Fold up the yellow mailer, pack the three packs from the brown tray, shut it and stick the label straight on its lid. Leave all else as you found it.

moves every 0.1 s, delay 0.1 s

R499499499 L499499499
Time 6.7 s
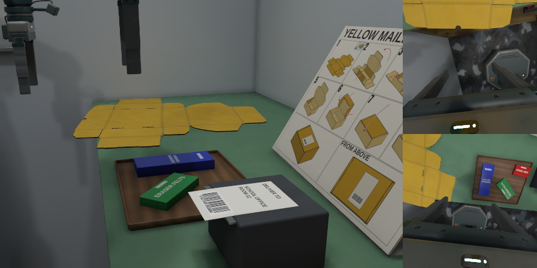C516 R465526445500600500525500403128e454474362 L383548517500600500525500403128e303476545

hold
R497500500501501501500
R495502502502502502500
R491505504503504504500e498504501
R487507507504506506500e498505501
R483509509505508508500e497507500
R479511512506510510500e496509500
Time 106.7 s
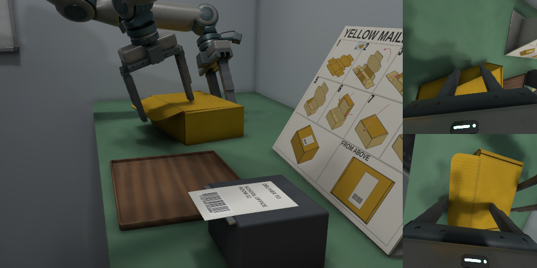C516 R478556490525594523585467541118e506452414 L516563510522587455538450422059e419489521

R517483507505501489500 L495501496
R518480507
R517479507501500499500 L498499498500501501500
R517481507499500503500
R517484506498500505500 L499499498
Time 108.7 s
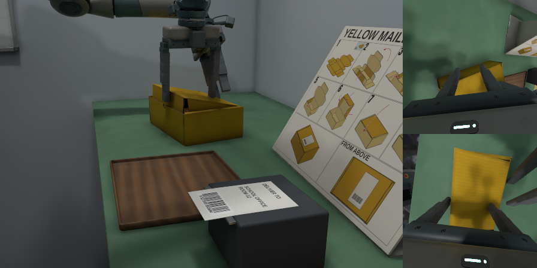C516 R491552496494599508590502543114e507451412 L511552522524588460535453419059e413486529

L473475532510513497500
R496499496 L474485512510523496500
R496492496 L476491502510528496500
R497482491499500501500 L476492500510531495500e490492511
R500470482501500497500 L476492500510531495500e490492511
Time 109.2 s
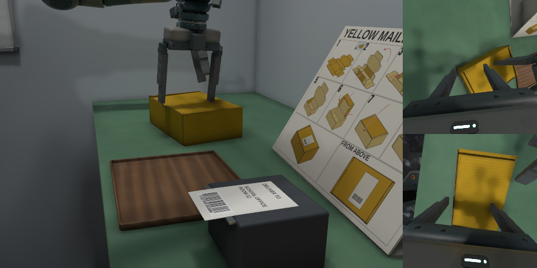C516 R489552495489599506590507543122e507454412 L500544533521592468510465407080e402481539

R503464469503500491500e519462475 L476492500511532495500e489491511
R505463456504500486500 L476491500511531495500
R504469455504500486500 L477491500511531495500
R503477463503500489500 L478491501510531495500
R502487476502500493500 L478493501510531496500
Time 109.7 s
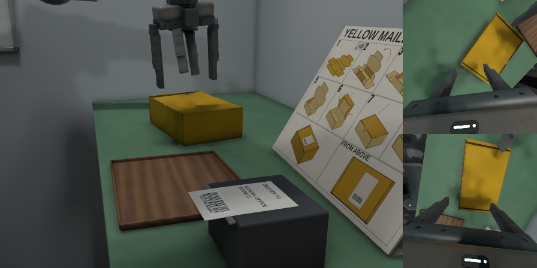C516 R491538481505599511590491543122e514438401 L490541534514596475463482409080e395478545

R501494488 L478493502510531496500
L477493502510531495500
L477492501510531495500
L478492501510530495500
L480492500509527496500
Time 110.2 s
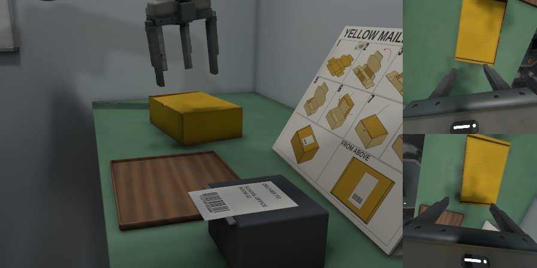C516 R492536477509599512589486543122e516434397 L480538535512598484424499435080e388475549

L484493501507521497500
R500499499 L488495500505515498500
L493496499503509499500
hold
L499498499
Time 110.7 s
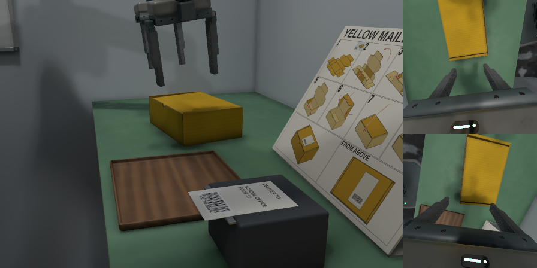C516 R492536477509599512589486543122e516434397 L475536536512599490410507457080e382473552

hold
hold
B497502496
B489507486
B477515471
B466524456
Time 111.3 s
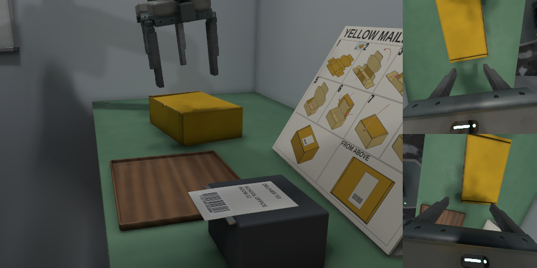C516 R491536474509599512591487540122e514434395 L476536533512599489409506460080e382473552

B457530445
B451534438
B449536434
B450536435
B454533440
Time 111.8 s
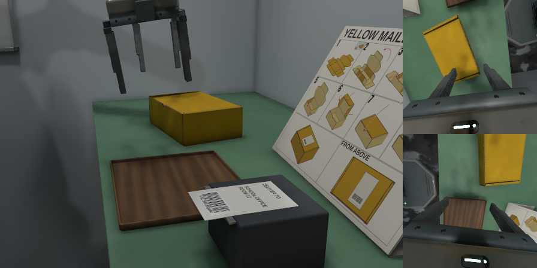C516 R474535448512599510597486520122e484434368 L472535510510599487402507480080e385473549

B461527449
B471520461
B482512476
hold
hold
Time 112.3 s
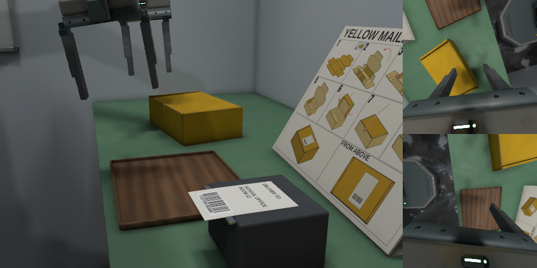C516 R461535434513599508599486506122e455435351 L468535495508599486400507495080e389473545

hold
hold
hold
hold
hold
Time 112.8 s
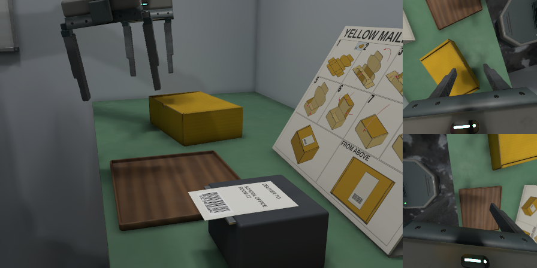C516 R462536434513599508599486506122e455434351 L469536495508599486400507494080e389473545

hold
hold
hold
hold
hold
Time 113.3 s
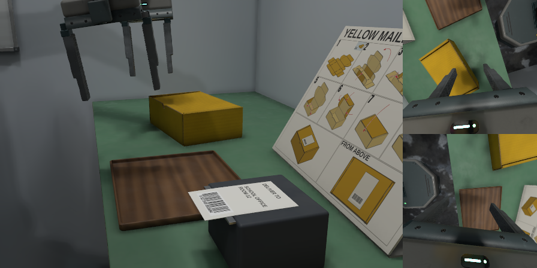C516 R462536434513599508599487506122e455434351 L469536495507599486400507494080e388473545

R501499493500500498460 L499498502500499500500
R504501485501499496460 L500499507500498500500
R509503471501498492460 L502499516500495500500
R513504457501497488464 L503499524500493500500
R518505441502496482500 L504498533500490500500
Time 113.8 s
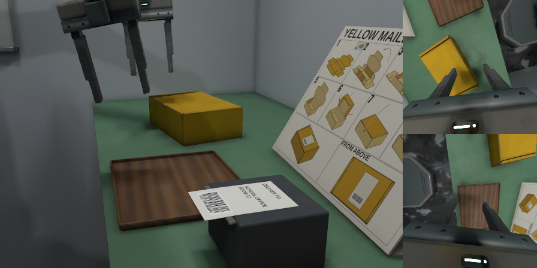C516 R464537429519598509598480507061e455434347 L469536499508599486401507491080e388473546

R521505429502496479500e491504435 L505499540501488500500e496498505
R523506422503495477500e485509426 L506499547501486500500e490495509
R524505421503495476500e479515423 L506499549501486499500e495496506
R524506421502494475500e470526417 L506498550500486499500e493494508
R524505421502495475500e460536412 L506499548500486499500e495494506
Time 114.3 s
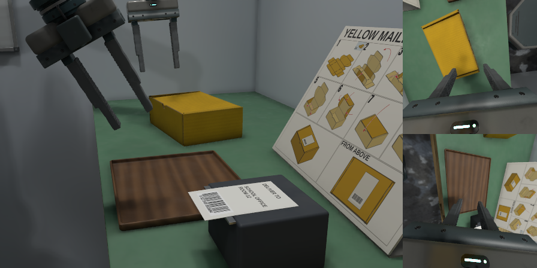C516 R474539398548586515586450512046e450437318 L472536518510599488404507472080e383471550

R524505421502495475500e449540411 L505499542500488500500
R524503423503495476500e440538415 L504498534501490500500
R520502430502495478500 L502498524501493500500
R517501440502496481500 L501499516501495499500
R512500457501497486500 L501499509
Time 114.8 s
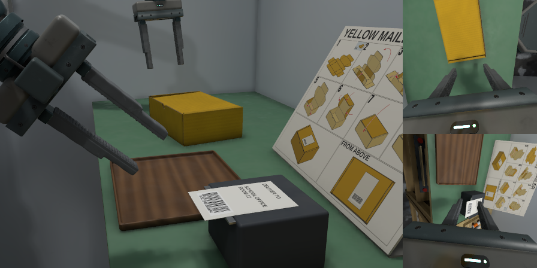C516 R484541365573565522563424516046e429452281 L474535534512599490410507458080e381468553

R508500472501498491500
R504499487500499495500
hold
hold
hold
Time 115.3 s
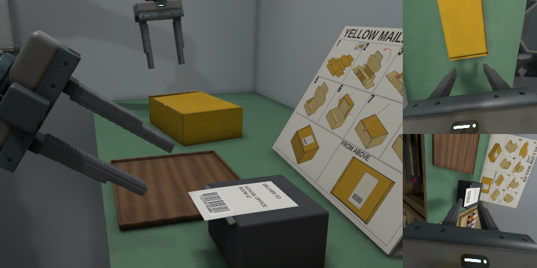C516 R487542355579556524554417517046e418455271 L474536535513599491410507456080e381468553

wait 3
R499499501 L498499500
hold
R499499501
L499499500
hold
hold
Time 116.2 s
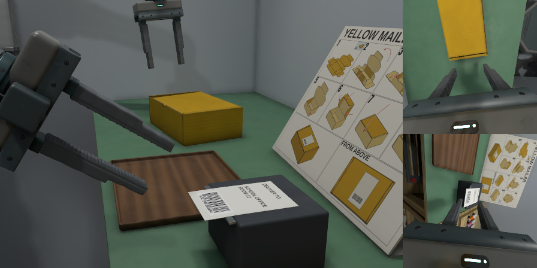C516 R487542356579556524554417517046e419455272 L474536535513599491410507456080e381468553

R503509500502500495500
R507517499503500490495 L499499500
R510524499504500488500e502531512
R512522500504501488495
R514519501503500489500
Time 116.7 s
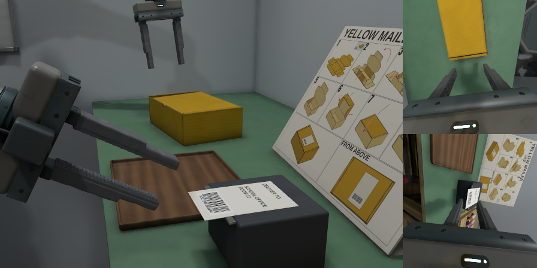C516 R490548356585547526545412513035e418461273 L474536535513599491410507456080e381468553

R516516502502500491495
R518512503501500494500
R519508505
R517504505
R513501504
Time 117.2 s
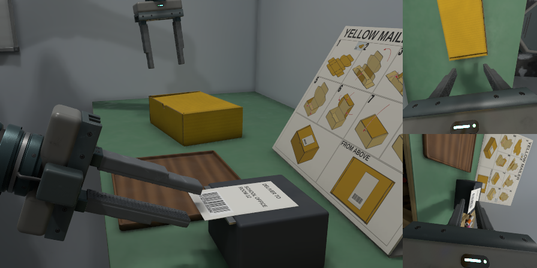C516 R498554357589537527536407511030e420470279 L474536535513599491410507456080e381468553

R508499502
hold
R500499500
hold
R499499499500500500470
hold
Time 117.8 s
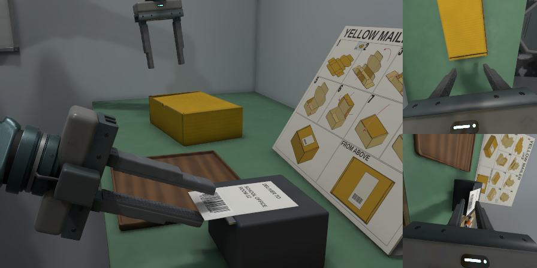C516 R501554358589538526536407511030e422471281 L474536535513599491410507456080e381468553

hold
hold
hold
hold
hold
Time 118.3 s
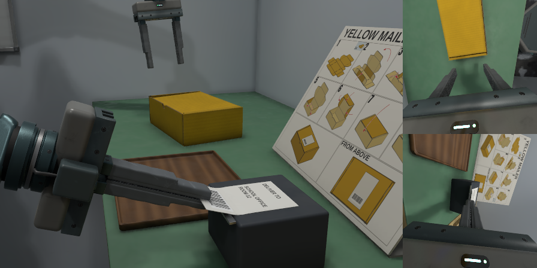C516 R501552358590535527534406510000e421471281 L474536536513599490410508456080e381468553

R498507500499500503500
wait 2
R498505500
R498501500e505494502
R498492500e504490499
R498481500e503483495
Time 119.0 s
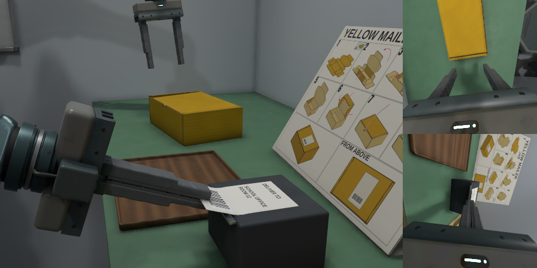C516 R501552358590535527534406510000e421471280 L474536535513599491410507456080e381468553

R498463500e500475489
R498450501e498470486
R497445509e501471490
R498449521500499500500e507478500
R497465542500498500500e520490518
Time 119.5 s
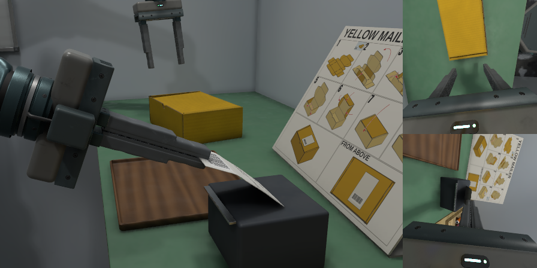C516 R501537358589538526536407511000e421460276 L474535535513599491410507456080e381468553

R496481560500498500500e531504536
R494494574500497500500e539513552
R493498580e540517560
R492499581500497499500e537518565
R492499581e533518568
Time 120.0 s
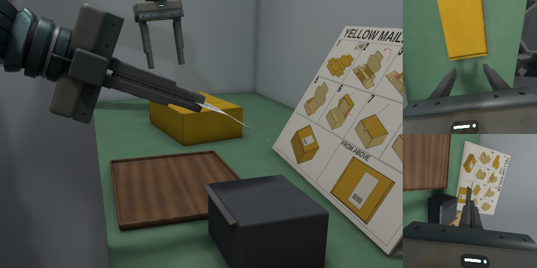C516 R499529384588538529536407512000e433461290 L474536535513599491410507456080e381468553

R492500580500497500500e529516570
R492500581500497500500e525515571
R492500581500497500500e520515572
R492501581500497500500e515514573
R492500581501497500500e511512573
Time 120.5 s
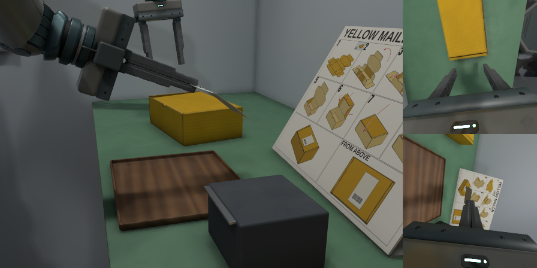C516 R496529419587538532535407514000e446468320 L474536536513599491410507456080e381468553

R492500580501497500500e507510573
R492500580500497500500e502510573
R493499580500497500500e498508573
R493499580500497500500e493508572
R492500579500497500500e489506572
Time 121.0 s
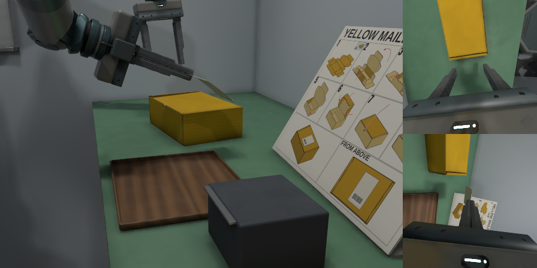C516 R494529455585537536534407515000e448473353 L474536536513599491410507456080e381468553

R492500577500497500500e485505570
R492500573500497500500e482504567
R493500563501497500500e482504557
R495500550e483503546
R497503531
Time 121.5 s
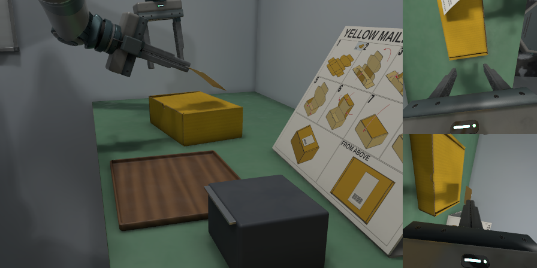C516 R491530489584538539534407516000e442475382 L474536536513599490410507456080e381468553

R499505515500499500500
R499505503
hold
hold
hold
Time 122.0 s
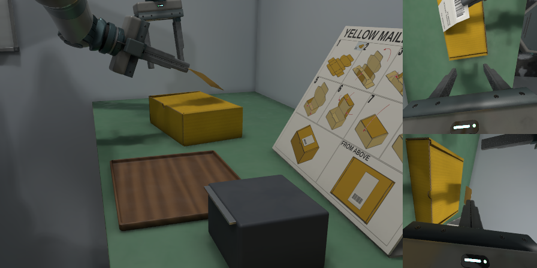C516 R490532497583538540534407517000e439476390 L474536536513599491410507456080e381468553

hold
hold
hold
R500498497
hold
hold
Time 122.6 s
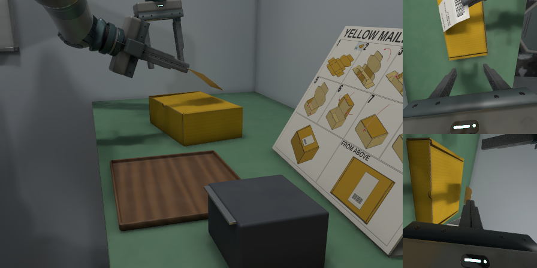C516 R490532497583538541534407517000e439476390 L474536536513599490410507456080e381468553

hold
hold
R499507499 L501499496500500501460
R499515499 L504499492501500501460
R498521499 L510500485501500501466
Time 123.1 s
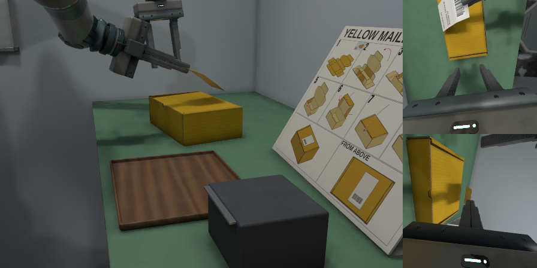C516 R490533497583538541534407517000e439476390 L474536535512599490410507456044e381468553

R498521498 L515501479502500502500
R495519497 L520502473502500503500
R492518495 L524502468503500503500
R490517494 L525502466503500503500
R489518493e494510501 L526502465503500503500
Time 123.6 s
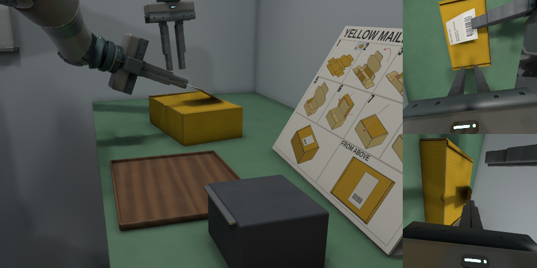C516 R489542496583538541534407517000e435483390 L483537525509599493410505457025e391469545

R490517494 L525502465503499503500
R492515496 L526502465503499503500
R494512497 L525502466504500503500
R496507498 L525502466504500503500
L523501469503500503500
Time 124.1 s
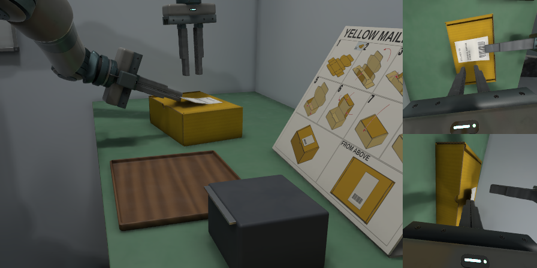C516 R485550495583537541534407517000e433487390 L494539511503600497410502456025e406468529

R499500498 L519503473502500503500
L512513482
L505525491501500500500
L500531497
L499530500
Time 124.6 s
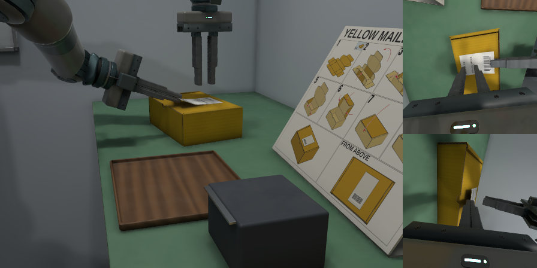C516 R485550494583538541534407517000e433487390 L501545502500600500410500456025e416468513

L499523499
L498519498
L498512498
R499498499 L498507499
R499496499
